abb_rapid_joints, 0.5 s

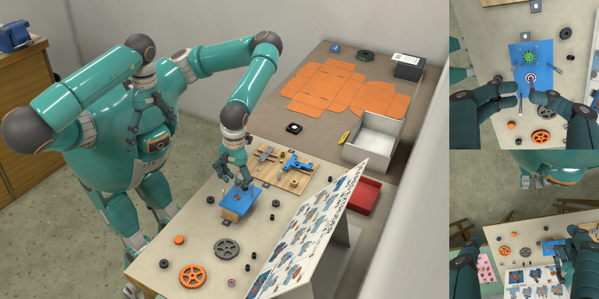R joints 149 73 -71 125 139 -98 0, 276 -127 1147, 0 0 -100, 0 100 0, 126, tips 0 -75 146, 12 74 147, -12 74 147. L joints 136 45 -96 101 -67 75 75, 450 7 961, 2 0 -100, 100 -7 2, 14, tips 0 15 126, 12 -16 131, -12 -16 130. Torso joints 409. Base. Camera 937 -683 1783, -46 62 -64, 80 61 1
T_ROB_R: MoveAbsJ [149.3,73.1,-71.0,124.6,139.3,-98.3,0.5], vmax, fine, tool0;
T_ROB_R: g_MoveTo 126.1;
T_ROB_R: Set_thumb [0.0,-74.9,145.6];
T_ROB_R: Set_index [11.5,73.6,146.7];
T_ROB_R: Set_middle [-11.5,73.6,146.7];
T_ROB_L: MoveAbsJ [136.0,44.6,-96.4,101.0,-66.5,75.1,75.4], vmax, fine, tool0;
T_ROB_L: g_MoveTo 14.0;
T_ROB_L: Set_thumb [0.0,14.8,126.4];
T_ROB_L: Set_index [11.5,-16.4,130.8];
T_ROB_L: Set_middle [-11.5,-16.3,130.3];
Set_torso [409.0];
Set_base [0.0,0.0,0.0];

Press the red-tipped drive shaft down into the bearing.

T_ROB_R: MoveAbsJ [148.9,73.0,-71.2,124.7,139.1,-98.0,0.4], vmax, fine, tool0;
T_ROB_L: MoveAbsJ [136.7,51.0,-96.8,105.6,-65.3,76.4,72.9], vmax, fine, tool0;
T_ROB_L: g_MoveTo 24.6;
T_ROB_L: Set_thumb [0.0,21.9,132.4];
T_ROB_L: Set_index [11.5,-17.3,130.0];
T_ROB_L: Set_middle [-11.5,-17.1,130.2];
Set_torso [411.0];
Set_base [-0.1,0.1,0.0];
